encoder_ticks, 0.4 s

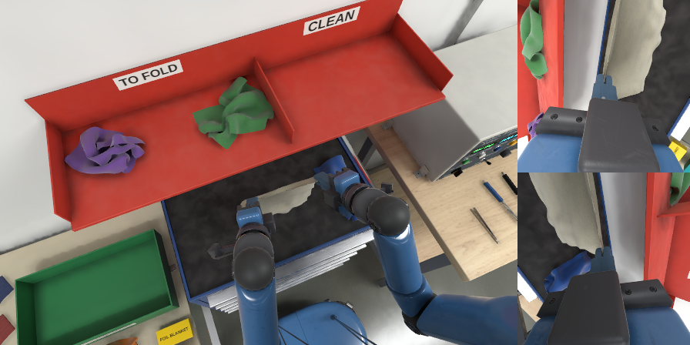R joints -19 2 143 -7 -95 -78, 495 -97 279, 75 14 -64, 65 0 76, 2. L joints -16 1 143 2 -93 -80, 496 86 280, 74 -25 -62, -64 1 -76, 2. Torso joints 841. Base. Camera 238 157 991, 42 -14 -90, -37 -93 -2
1828,2071,3676,1973,964,1159,2,1864,2064,3674,2073,990,1139,2,841,0,0,2048

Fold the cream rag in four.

1829,2069,3676,1972,965,1161,0,1863,2065,3674,2066,988,1141,0,841,0,0,2048
